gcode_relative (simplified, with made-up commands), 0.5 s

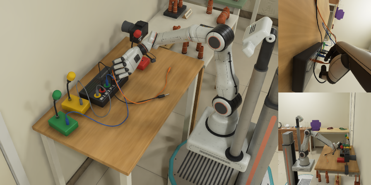R 671 125 92, 81 39 -43, -41 91 5, 8, tips 25 45 155, 25 88 156, 9 62 105, -14 57 94, -31 56 84. Base. Camera -146 1281 1266, 35 -64 -69, -88 -48 0

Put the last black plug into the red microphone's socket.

G91 G1 X-34.2 Y-15.3 Z8.3 A0.0 B0.0 C0.0 S9.8
